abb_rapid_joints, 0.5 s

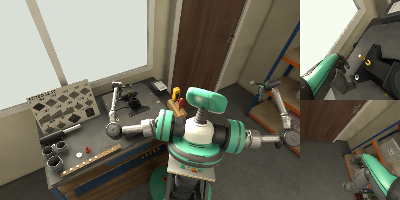R joints 107 86 -51 112 -102 96 -155, 490 -430 1015, -2 -14 -99, 99 -14 0, 62, tips 15 9 124, 21 85 126, 4 86 125, -12 86 122, -28 87 110. L joints 134 114 -96 106 76 -71 6, 429 604 879, 2 9 -100, -96 -27 -4, 12, tips 18 -28 106, 17 -66 108, 6 -43 73, -10 -41 63, -22 -40 57. Torso joints 107. Base. Camera -605 170 1914, 70 13 -71, 20 -98 2
T_ROB_R: MoveAbsJ [106.9,86.4,-51.3,111.6,-102.2,96.3,-154.7], vmax, fine, tool0;
T_ROB_R: g_MoveTo 62.0;
T_ROB_R: Set_thumb [14.6,8.6,124.3];
T_ROB_R: Set_index [21.0,85.3,125.6];
T_ROB_R: Set_middle [4.1,85.8,125.3];
T_ROB_R: Set_ring [-12.4,85.9,121.7];
T_ROB_R: Set_little [-27.8,87.5,109.8];
T_ROB_L: MoveAbsJ [133.9,114.2,-95.5,106.3,76.1,-71.0,6.1], vmax, fine, tool0;
T_ROB_L: g_MoveTo 11.8;
T_ROB_L: Set_thumb [17.7,-27.9,106.3];
T_ROB_L: Set_index [17.4,-66.2,108.2];
T_ROB_L: Set_middle [6.5,-43.4,73.5];
T_ROB_L: Set_ring [-9.7,-40.9,63.3];
T_ROB_L: Set_little [-21.9,-39.7,57.5];
Set_torso [107.1];
Set_base [0.0,0.0,0.0];

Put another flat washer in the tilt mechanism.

T_ROB_R: MoveAbsJ [107.0,86.3,-51.3,111.6,-102.2,96.4,-154.7], vmax, fine, tool0;
T_ROB_R: g_MoveTo 62.1;
T_ROB_R: Set_thumb [14.7,8.4,124.3];
T_ROB_R: Set_index [20.9,85.5,125.6];
T_ROB_R: Set_middle [4.1,85.6,124.9];
T_ROB_R: Set_ring [-12.4,85.8,121.7];
T_ROB_R: Set_little [-28.4,89.9,108.9];
T_ROB_L: MoveAbsJ [131.6,98.3,-91.0,102.2,63.7,-81.9,37.6], vmax, fine, tool0;
T_ROB_L: g_MoveTo 12.7;
T_ROB_L: Set_thumb [17.7,-27.3,106.4];
T_ROB_L: Set_index [17.4,-66.8,108.2];
T_ROB_L: Set_middle [6.5,-43.3,74.0];
T_ROB_L: Set_ring [-9.7,-39.9,65.5];
T_ROB_L: Set_little [-21.7,-39.6,58.4];
Set_base [0.0,0.1,0.0];
